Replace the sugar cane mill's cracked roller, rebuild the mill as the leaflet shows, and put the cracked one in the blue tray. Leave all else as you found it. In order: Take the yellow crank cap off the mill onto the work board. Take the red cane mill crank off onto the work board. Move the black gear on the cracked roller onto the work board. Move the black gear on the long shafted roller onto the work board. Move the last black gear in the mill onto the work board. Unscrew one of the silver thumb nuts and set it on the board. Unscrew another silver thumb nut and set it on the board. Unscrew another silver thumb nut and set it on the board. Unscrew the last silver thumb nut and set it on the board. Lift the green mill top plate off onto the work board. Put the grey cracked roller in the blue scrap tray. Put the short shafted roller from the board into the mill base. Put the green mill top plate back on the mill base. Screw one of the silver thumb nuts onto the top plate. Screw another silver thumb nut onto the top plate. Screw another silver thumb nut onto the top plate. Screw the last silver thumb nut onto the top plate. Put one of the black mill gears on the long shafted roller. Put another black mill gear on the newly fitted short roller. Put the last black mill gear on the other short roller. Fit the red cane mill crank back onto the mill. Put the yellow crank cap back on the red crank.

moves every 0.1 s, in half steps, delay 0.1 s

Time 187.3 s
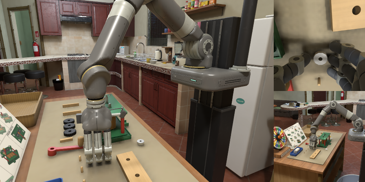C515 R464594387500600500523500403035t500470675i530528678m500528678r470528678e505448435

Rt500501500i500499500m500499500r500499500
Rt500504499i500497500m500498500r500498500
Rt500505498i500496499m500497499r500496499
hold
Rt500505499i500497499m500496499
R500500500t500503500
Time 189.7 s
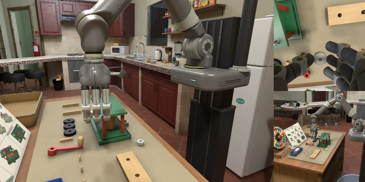C515 R464556390500600500524500403024t500477674i530520677m500525678r470521677e518429446

R487486594
R486498589
R490502568
R494502547
R498500523
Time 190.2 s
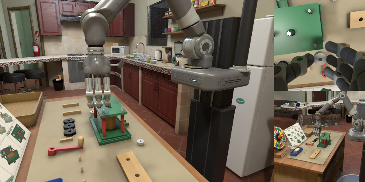C515 R461553412500600499523499403024t500477674i530520677m500524678r470521677e522422458

R499500507
hold
hold
R513506504
R524514507
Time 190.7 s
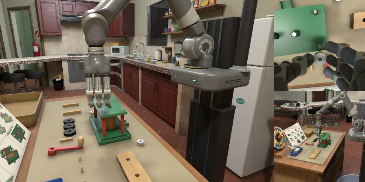C515 R461554414500600500523500403024t500477674i530520677m500524678r470521677e523422459

R518518504
R507516501
R501516501
R500516500t500503500
hold
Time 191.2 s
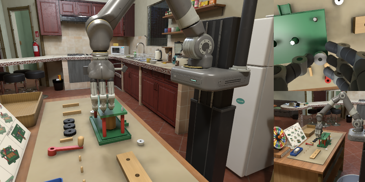C515 R464558415500600500523500403024t500477674i530520677m500524678r470521677e523422459

hold
Rt500504499m500495498
Rt500505499i500499500r500499500
R500502500t500506498m500494498
R500510500r500498500
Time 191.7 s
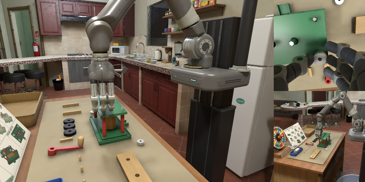C515 R464559415500600500523500403024t500477675i530519677m500524678r470520677e522423459

R500516500t500505499i500499500m500495499r500499500
R500512500t500501500i500501500m500498500r500501500
Rt500499500m500501500r500502500
Rt500497500i500503500m500502500r500503500
Rt500496500i500504500m500504500r500504500
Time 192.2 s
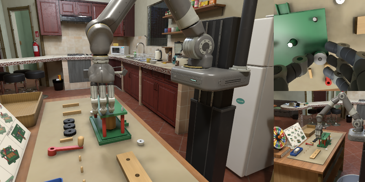C515 R464561415500600500523500403025t500476675i530519677m500525678r470521677e521424458

Rt500495500i500505500m500505500r500505500
Rt500491500i500510501m500507500r500509501
Ri500509501m500505500r500508501
Ri500507501r500506501
Rr500504501
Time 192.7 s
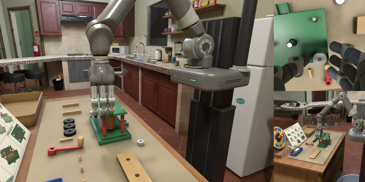C515 R464561415500600500523500403041t500467675i530529678m500532678r470530677e521424458

R504500499i500502500
R521500487
R538500473
R538500467
R528500463t500501500
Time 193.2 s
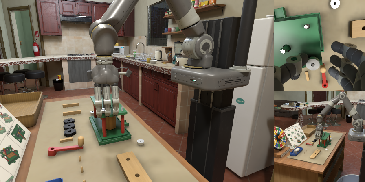C515 R469562411500600500523500403045t500464676i530532678m500533678r470532678e522423457

R511500460t500502500
R496500458t500503500
R478498462t500504500
R463500469t500504500
R453500488
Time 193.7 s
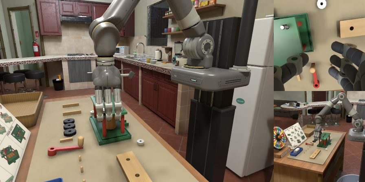C515 R470561401500600500523500403043t500467676i530532678m500533678r470532678e522424452

R456502505
R462500522t500498501
R471500533t500497501
R485502541t500495501
R504502545t500493501
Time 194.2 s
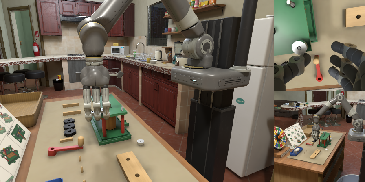C515 R460561404500600500524500403039t500470675i530532678m500533678r470532678e517428453

R522500541t500493501
R536500529t500494501
R541500512t500497500
R542500496
R535500481
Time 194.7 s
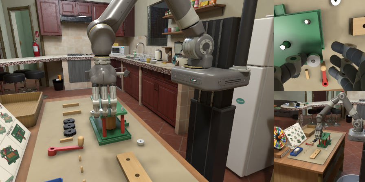C515 R467562412500600500523500403048t500462677i530532678m500533678r470532678e521424457

R528500468t500502499
R512500462t500504499
R496500458
R478500462t500506499
R461500471t500506499
